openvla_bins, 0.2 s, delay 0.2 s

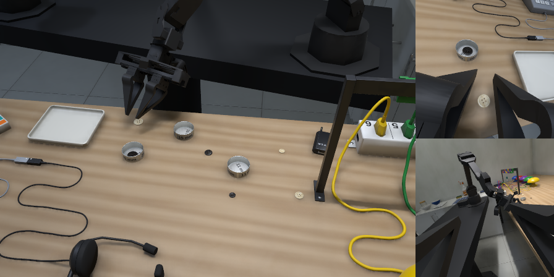R -411 -331 774, 99 13 -11, -17 69 -70, 66. L -142 -52 740, -35 93 -4, -88 -32 36, 22. Camera 510, -2 -73 -69

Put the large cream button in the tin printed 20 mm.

128 128 128 128 128 128 255 130 131 137 135 132 125 87
